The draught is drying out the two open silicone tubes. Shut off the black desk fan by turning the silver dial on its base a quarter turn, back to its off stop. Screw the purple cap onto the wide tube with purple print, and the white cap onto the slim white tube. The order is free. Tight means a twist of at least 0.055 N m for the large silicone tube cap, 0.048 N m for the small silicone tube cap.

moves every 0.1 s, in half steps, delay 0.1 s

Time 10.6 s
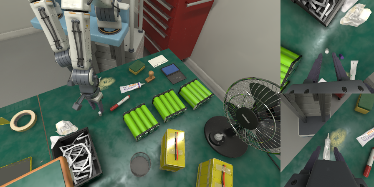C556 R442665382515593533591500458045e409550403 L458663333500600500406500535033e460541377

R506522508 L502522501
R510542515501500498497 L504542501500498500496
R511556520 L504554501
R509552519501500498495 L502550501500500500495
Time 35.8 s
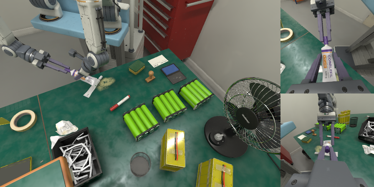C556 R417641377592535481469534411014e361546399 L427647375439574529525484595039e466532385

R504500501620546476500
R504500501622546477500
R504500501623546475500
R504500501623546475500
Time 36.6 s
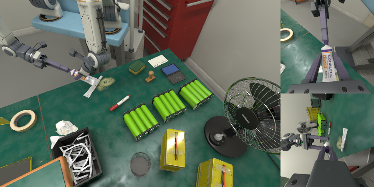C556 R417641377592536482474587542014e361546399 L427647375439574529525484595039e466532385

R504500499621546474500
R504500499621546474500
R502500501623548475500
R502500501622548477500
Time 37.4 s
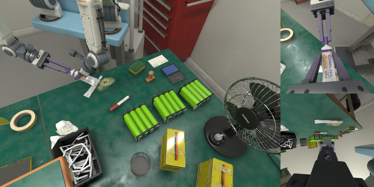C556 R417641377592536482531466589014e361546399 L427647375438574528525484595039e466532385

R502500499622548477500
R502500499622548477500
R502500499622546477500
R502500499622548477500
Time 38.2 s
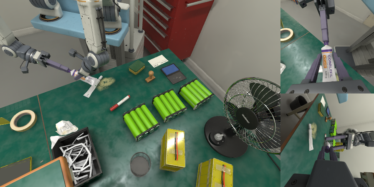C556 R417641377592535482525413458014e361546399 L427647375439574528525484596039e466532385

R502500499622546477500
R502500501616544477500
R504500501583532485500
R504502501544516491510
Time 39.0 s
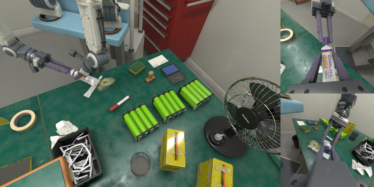C556 R417642377592535482488480403023e361546399 L427647375438573529525484595039e466532385

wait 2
R500500500461484508500
R500500500419468516500
R500500500389456520500
R500500500380454522500
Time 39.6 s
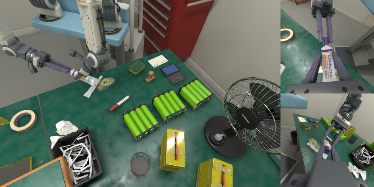C556 R418641377592535482497461408023e361546399 L427647375438573529525484595039e466532385

R500500500378454523500
R500500500378454523500
R500498500378454523500
R500498500378454523500
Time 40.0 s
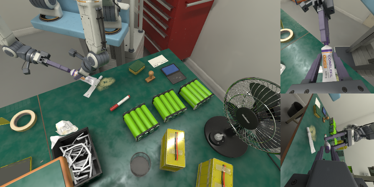C556 R418641377592535482526412460023e361546399 L427647375438573529525484595039e466532385

R500498500378454523500
R500500500378454523500
R500500500378452523500
R500500500378452523500
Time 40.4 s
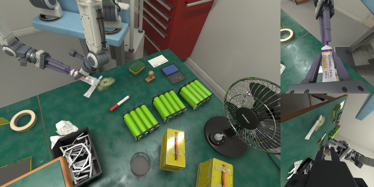C556 R418641377592535482540415536023e361546399 L427647375438573529525484595039e466532385

R500500500378452523500
R500500500378454523500
R500500500378454523500
R501500502378454523500
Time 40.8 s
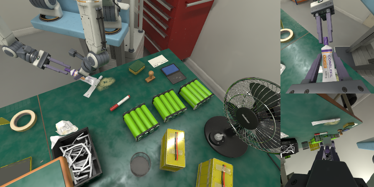C556 R417641377592535482529470591023e361546399 L427647375438573529525484595039e466532385

R501500502378454523500
R500500500378454523500
R500500500380452524500
R500498500386456524500
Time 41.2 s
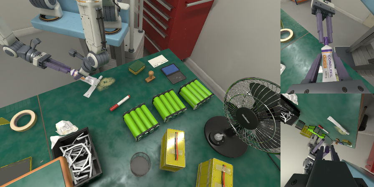C556 R418641377592535481502542591023e361546399 L427647375438573529525484595039e466532385

R500498500419468516500
R500500500457484507500
R500500500485494502500
R500500500498498501496
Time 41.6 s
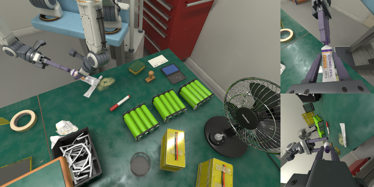C556 R418641377592535482480581555023e361546399 L427647375438573529525484595039e466532385

R500500500500500500500
R500500500500500500496
hold
R500500500500500500496
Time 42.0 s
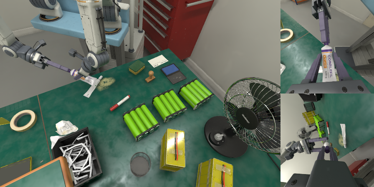C556 R418641377592535482479582554015e361546399 L427647375438573529525484595039e466532385

hold
R500500500506502500496
R500500500541516492500
R500500500581530484500
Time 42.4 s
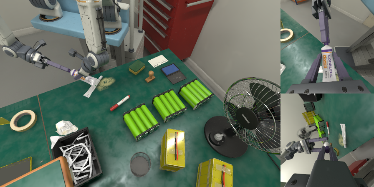C556 R418641377592535482480581554014e361546399 L427647375438573528525484595039e466532385

R500500500609542479500
R500500500618546477500
R500498500620546478500
R500500500622546477500
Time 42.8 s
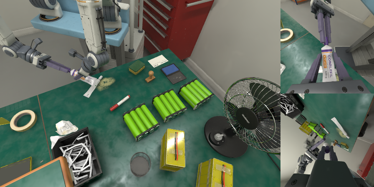C556 R418641377592535482502541591014e361546399 L427647375438573528525484595039e466532385

R500500500622546477500
R500500500622548477500
R500500500622548477500
R500500500622546477500
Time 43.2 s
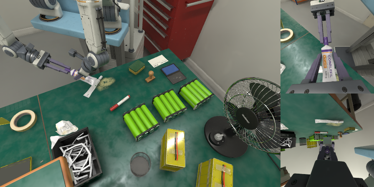C556 R418641377592535482530469590014e361546399 L427647375438573528525484595039e466532385

R500500500623546475500
R500500500622546477500
R500500500622548477500
R500500500622546477500
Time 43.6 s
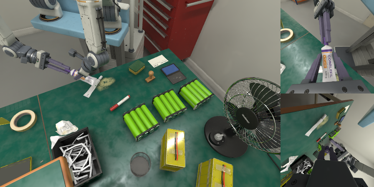C556 R418641377592535482539415535014e361546399 L427647375438573528525484595039e466532385

R499500502622546477500
R499500502622546477500
R499500502622548477500
R500500500622546477500
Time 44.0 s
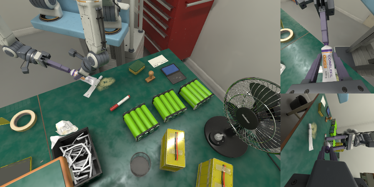C556 R418642377592535482525413458014e361546399 L427647375438573528525484595039e466532385

R500500500622546477500
R500498500616544477500
R500498500581532484500
R500500500544516491500
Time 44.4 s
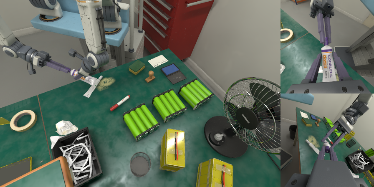C556 R418642377592535482497462408014e362546399 L427647375438573529526484595039e466533385

hold
R500500500504502499500
hold
hold
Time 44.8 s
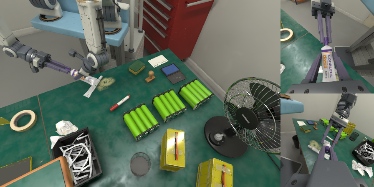C556 R418642377592535482489480403014e361547399 L427647375438573529525484595039e465533385

R500500500500500500516
hold
hold
hold
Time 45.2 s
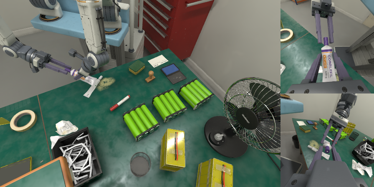C556 R418642377592535482488480403030e361546399 L427647375438573528525484595039e466532385

R496498501
R480492505
R463486509
R454482509
R456482509 L505500503500504500500
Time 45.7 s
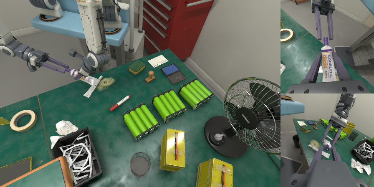C556 R414640378592535482488480403030e359545400 L427647375438573529525484595039e466532385

R472488505 L529510516495516497500
R485494502 L558520532490534491500
R496498501 L587528548485554488500
L607530557481570485500
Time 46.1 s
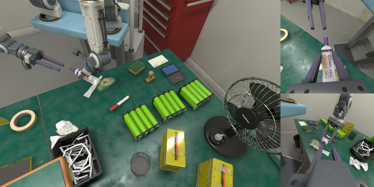C556 R409638378592535482488480403030e355544403 L433649379444576533537487592039e467533385

L621530559479582484500
L628528555479588486500
L630524547480592489500
L631520537482594489500
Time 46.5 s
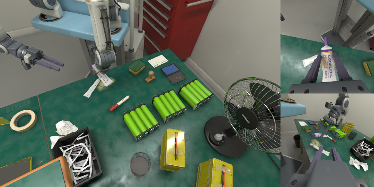C556 R409638378592535482488480403030e355543403 L453654388469584544574493566039e470532386

L628516526484596492500
L622512516487596493500
L616510506489596495500
L611508496493596496500
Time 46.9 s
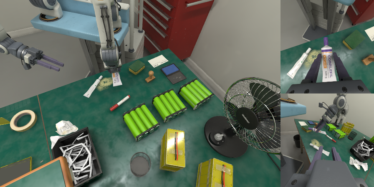C556 R409638378592535482488480403030e355544403 L475657393498589545598494517039e472531388

L603508488494596498500
L594508480496596499500
L584510473498598501500
L573512468499596502500
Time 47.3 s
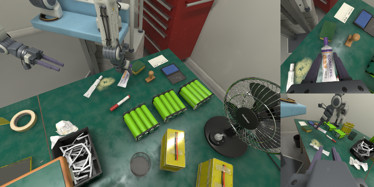C556 R409638378592535482488480403030e355544403 L493659391522591536592493461039e475531388

L559516464501596504500
L547522463502592507500
L530530466504582507500
L518538472504570507500
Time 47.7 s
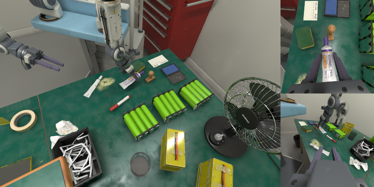C556 R409638378592535482488480403030e355544403 L503662385535592520557496418039e477532388

L505544481502552507500
L497548489502534509500
L495548497500518506500
L496544499
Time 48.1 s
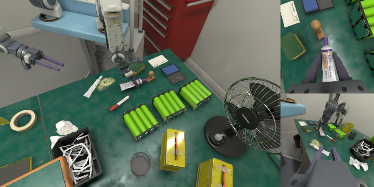C556 R409638378592535482488480403030e355543403 L504670382535593511531500405039e479537382

L498536499
L500528500500500500514
L500516500
L500508500
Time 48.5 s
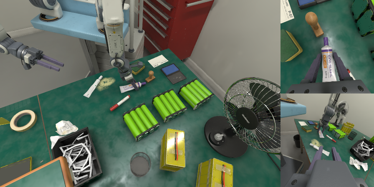C556 R409638378592535482488480403030e355543403 L504676382535593511529500404053e481543377

hold
hold
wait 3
L498496499
L492476498
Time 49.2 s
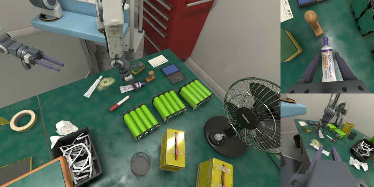C556 R409638378592535482488480403030e355544403 L504677382535593511529500404053e481544376

L485454494
L484428490499500498500
L487414488499502496500
L487410493
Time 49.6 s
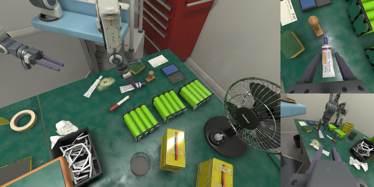C556 R409638378592535482488480403030e355544403 L502668380536593510529499404053e478538381

L485416496502500501500
L482430499
L479448501501500504500
L485470502501500504500
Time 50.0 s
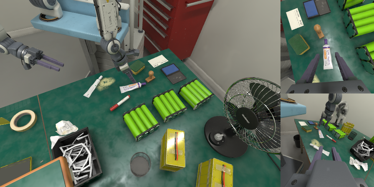C556 R409638378592535482488480403030e355544403 L499654379536593510528499404053e473526394

L493486502
hold
hold
L500500500
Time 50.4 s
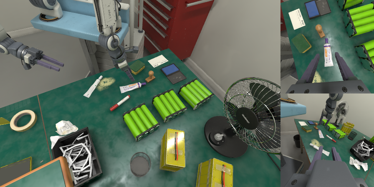C556 R409638378592535482488480403030e355544403 L498652380534593510528500404053e471523399

hold
hold
hold
hold
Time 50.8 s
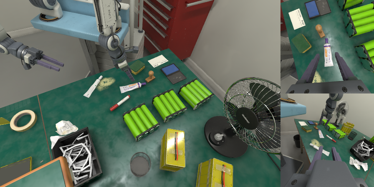C556 R409638378592535482488480403030e355543403 L498652380534593511528500404053e471523398

hold
hold
hold
hold
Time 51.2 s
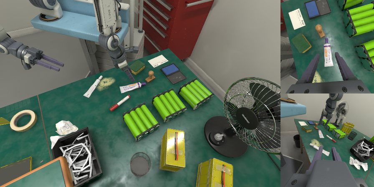C556 R409638378592535482488480403030e355543403 L498652380534593510528500404053e471523398

done
